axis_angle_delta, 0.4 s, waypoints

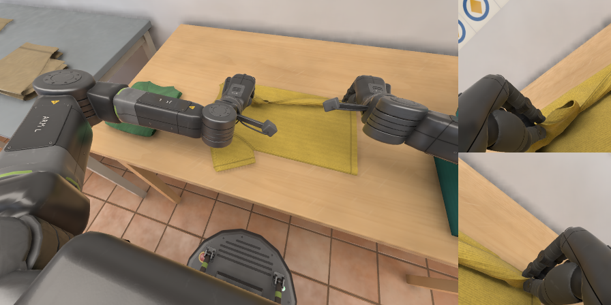R 620 -163 31, 43 0 -90, 90 0 43, 0, tips 14 39 125, 22 51 126, 5 50 125, -13 47 121, -28 49 109. L 551 117 43, 57 0 -82, -82 1 -57, 0, tips 14 -40 125, 22 -52 126, 4 -50 125, -12 -47 122, -28 -49 110. Base. Head 18 51. Camera 151 24 435, 45 20 -87, 31 -95 -6

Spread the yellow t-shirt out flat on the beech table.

right position: -0.2 0.0 -0.4; rotation: -0.56 -0.82 -0.06 0.5; thumb: 0.5 3.4 -1.6; index: -0.3 -1.9 -0.9; middle: 0.0 -0.9 -0.5; ring: 0.0 0.1 0.1; little: 0.0 0.0 0.0
left position: -0.5 0.0 -1.1; rotation: 0.00 -1.00 0.00 1.1; gripper: 0.0; thumb: 0.5 -3.4 -1.6; index: -0.2 2.0 -0.9; middle: 0.1 0.9 -0.5; ring: 0.0 0.0 0.0; little: 0.0 0.0 0.0
base: 0.0 0.0 0.0
